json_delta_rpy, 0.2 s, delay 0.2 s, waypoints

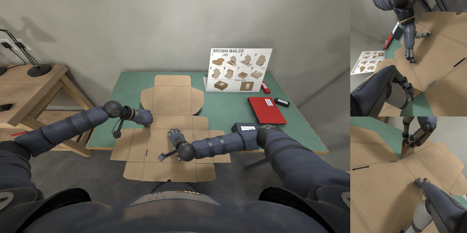R 368 2 818, 2 1 -100, 95 32 2, 96, tips 15 -37 106, 21 130 107, 4 131 108, -13 131 105, -31 125 83. L 466 155 904, 30 3 -95, -1 100 3, 0, tips 15 -30 123, 21 -42 123, 4 -44 124, -12 -47 122, -28 -49 109. Base. Head 0 55. Camera 120 -1 1476, 57 0 -82, 0 -100 0

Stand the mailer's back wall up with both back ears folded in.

{"right": {"position": {"x": -1.3, "y": -1.2, "z": -6.8}, "rotation": {"roll": -0.5, "pitch": 1.1, "yaw": 0.1}, "thumb": {"thumb_x": 0.6, "thumb_y": 3.9, "thumb_z": 3.2}, "index": {"index_x": 0.0, "index_y": -0.2, "index_z": 0.1}, "middle": {"middle_x": 0.4, "middle_y": -8.0, "middle_z": 4.7}, "ring": {"ring_x": 0.0, "ring_y": 0.1, "ring_z": -0.1}, "little": {"little_x": 0.1, "little_y": 0.1, "little_z": 0.0}}, "left": {"position": {"x": -35.9, "y": -5.1, "z": -27.0}, "rotation": {"roll": 0.9, "pitch": -7.6, "yaw": 3.6}, "thumb": {"thumb_x": 5.0, "thumb_y": -16.1, "thumb_z": -5.1}, "index": {"index_x": -1.1, "index_y": 6.7, "index_z": -2.9}, "middle": {"middle_x": 0.2, "middle_y": 2.0, "middle_z": -0.9}, "ring": {"ring_x": 0.0, "ring_y": 0.1, "ring_z": 0.0}, "little": {"little_x": 0.5, "little_y": -0.4, "little_z": -0.1}}, "base": {"forward": -0.1, "left": 0.0, "turn_left": -0.1}}
